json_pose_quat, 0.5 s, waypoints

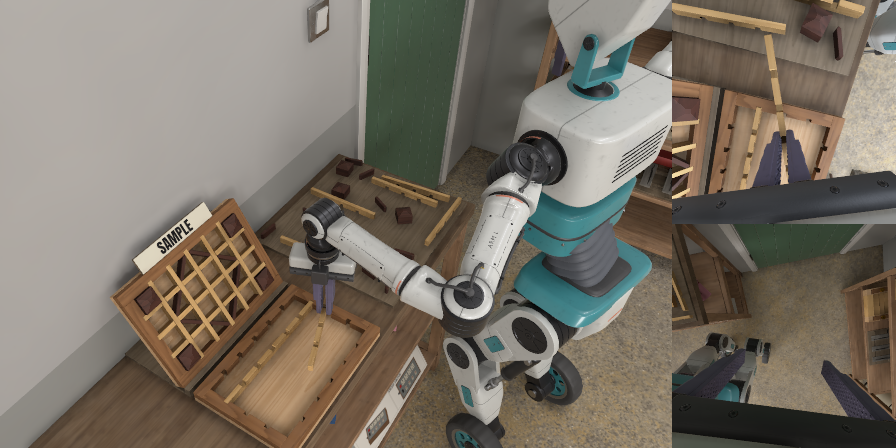R 297 -326 317, 0 0 -100, 0 -100 0, 128. L 213 589 81, 0 -1 -100, -76 -65 0, 9. Base. Camera -425 1073 1070, 57 -46 -68, -63 -78 0
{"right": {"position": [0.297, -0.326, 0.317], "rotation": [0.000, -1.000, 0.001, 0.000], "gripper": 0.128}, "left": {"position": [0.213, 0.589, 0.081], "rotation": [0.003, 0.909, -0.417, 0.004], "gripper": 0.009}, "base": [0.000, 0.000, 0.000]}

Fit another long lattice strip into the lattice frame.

{"left": {"position": [0.144, 0.676, 0.071], "rotation": [0.001, 0.827, -0.561, -0.001], "gripper": 0.000}}
